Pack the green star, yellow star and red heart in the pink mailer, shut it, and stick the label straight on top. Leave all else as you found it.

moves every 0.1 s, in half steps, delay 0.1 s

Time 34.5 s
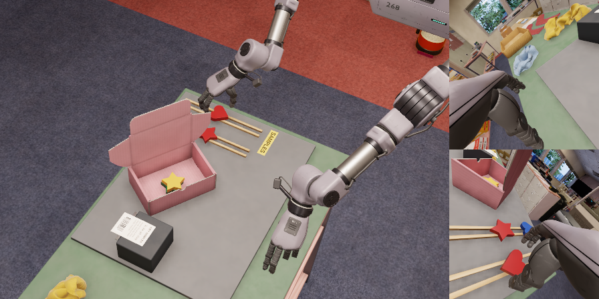C550 R519878607500600500405500468071t515504625i524590626m505589625r489540566l473537559e579789676 L560867470500600500545500589096t515512623i526395624m505394625r489460566l473463559e635773519

R500534498t500504500i500496500m500495500
R500518500t500504500i500496500m500495500
Rt500504500i500496500m500495500
Rt500504500i500496500m500495500
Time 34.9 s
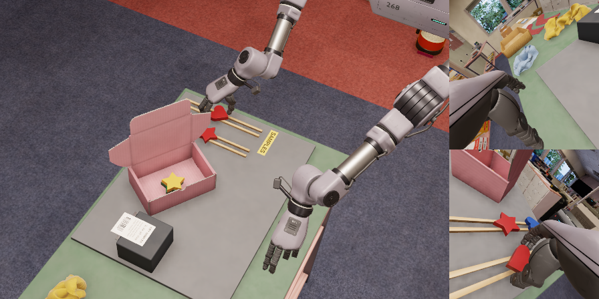C550 R519885607500600500405500468059t515509625i524585626m505582625r489540566l473537559e582794672 L560867470500600500545500589096t515512623i526395624m505394625r489460566l473463559e635773519

R500500500t500504500i500495500m500495500
Rt500504500i500495500m500495500
Rt500499500i500495500m500500499
Rt500503500i500499500m500498500
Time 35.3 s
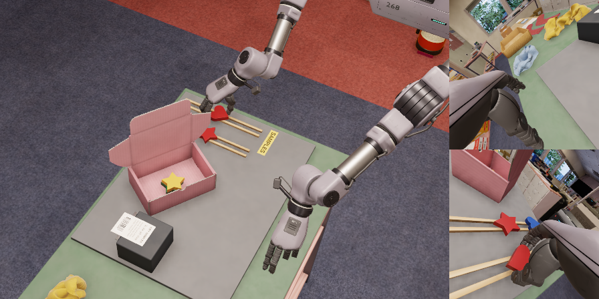C550 R519885607500600500405500468051t515512625i523579626m505577626r489540566l473537559e582794672 L560867470500600500545500589096t515512623i526395624m505394625r489460566l473463559e635773519

Rt501511499i500496499m500495499r500500498l500501498
Rt501518498i500494499m500492498r500500497l500500497
Rt501518498i499492499m500491498
Rt501517497i499489499m500489497r500500497l500500498
Rr500500497l500500498
